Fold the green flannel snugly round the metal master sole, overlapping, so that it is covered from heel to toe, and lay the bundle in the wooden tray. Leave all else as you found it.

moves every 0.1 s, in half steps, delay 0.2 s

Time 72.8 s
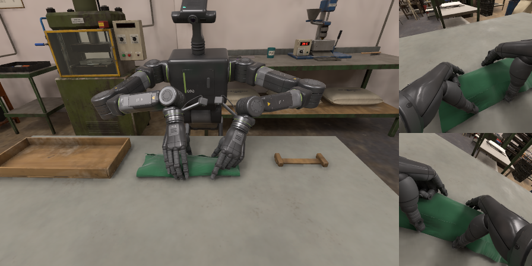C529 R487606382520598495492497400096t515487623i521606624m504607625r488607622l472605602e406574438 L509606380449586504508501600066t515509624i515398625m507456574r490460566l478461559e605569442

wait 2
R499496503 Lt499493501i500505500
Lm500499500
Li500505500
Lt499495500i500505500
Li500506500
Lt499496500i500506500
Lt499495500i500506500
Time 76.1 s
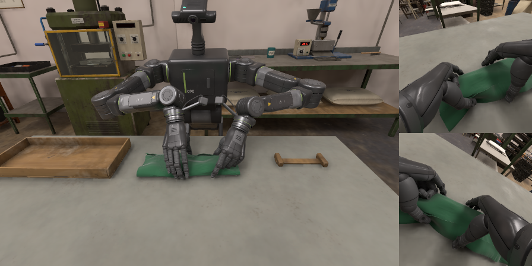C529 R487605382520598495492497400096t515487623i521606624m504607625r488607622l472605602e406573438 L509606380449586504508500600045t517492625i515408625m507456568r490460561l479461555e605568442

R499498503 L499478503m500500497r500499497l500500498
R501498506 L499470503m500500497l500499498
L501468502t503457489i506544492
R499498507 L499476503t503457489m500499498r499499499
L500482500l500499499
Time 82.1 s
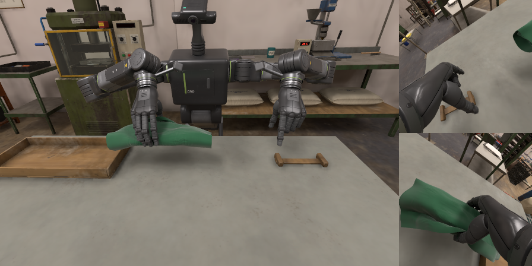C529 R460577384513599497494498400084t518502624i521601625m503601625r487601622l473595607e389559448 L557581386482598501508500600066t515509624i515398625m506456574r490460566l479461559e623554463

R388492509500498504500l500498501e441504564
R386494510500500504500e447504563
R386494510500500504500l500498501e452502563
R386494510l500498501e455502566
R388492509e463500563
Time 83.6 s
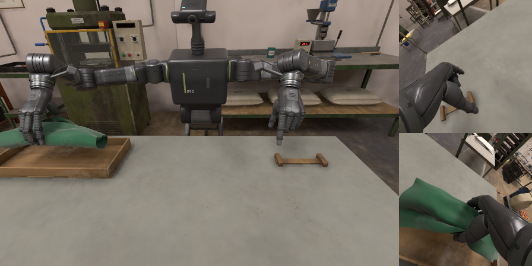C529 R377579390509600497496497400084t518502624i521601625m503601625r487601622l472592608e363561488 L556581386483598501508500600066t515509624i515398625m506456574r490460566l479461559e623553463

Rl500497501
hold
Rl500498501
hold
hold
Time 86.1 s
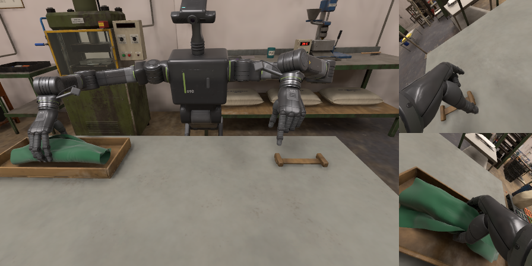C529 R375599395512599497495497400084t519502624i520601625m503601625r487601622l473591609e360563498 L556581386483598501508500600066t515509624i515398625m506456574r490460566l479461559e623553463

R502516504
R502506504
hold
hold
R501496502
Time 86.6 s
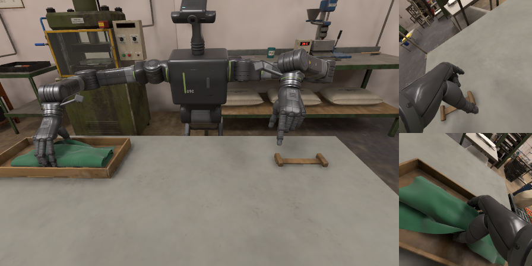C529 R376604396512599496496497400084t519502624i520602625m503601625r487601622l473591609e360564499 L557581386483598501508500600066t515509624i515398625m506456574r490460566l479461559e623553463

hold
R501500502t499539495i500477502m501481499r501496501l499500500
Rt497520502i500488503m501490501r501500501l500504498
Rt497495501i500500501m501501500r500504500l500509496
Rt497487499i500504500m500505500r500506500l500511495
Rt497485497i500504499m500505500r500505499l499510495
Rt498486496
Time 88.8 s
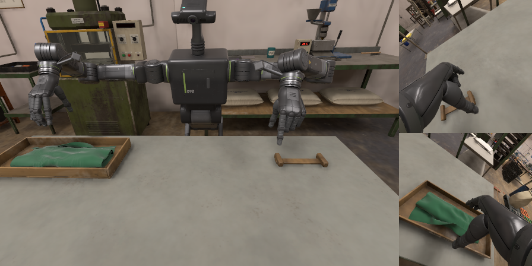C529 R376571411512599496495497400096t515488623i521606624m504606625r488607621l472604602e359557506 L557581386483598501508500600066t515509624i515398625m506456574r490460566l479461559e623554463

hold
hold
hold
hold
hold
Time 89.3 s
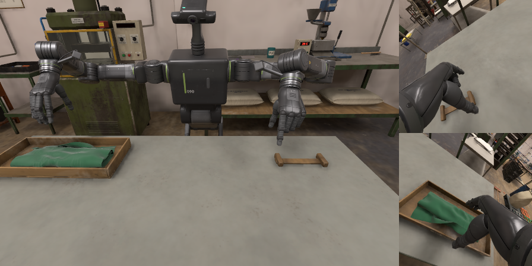C529 R376571411512599496496497400096t515488623i521606624m504606625r488607621l472604602e359557506 L557581386483598501508500600066t515509624i515398625m506456574r490460566l479461559e623554463

hold
hold
hold
hold
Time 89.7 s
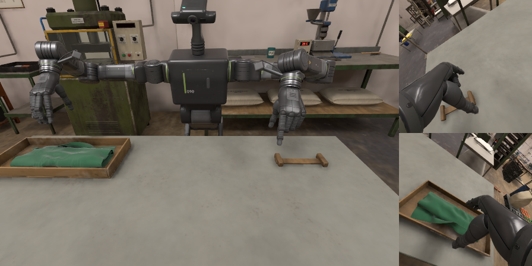C529 R376571411512599497496497400096t515488623i521606624m504606625r488607621l472604602e359557506 L557581386483598501508500600066t515509624i515398625m506456574r490460566l479461559e623554463

hold
hold
hold
hold
hold
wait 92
done
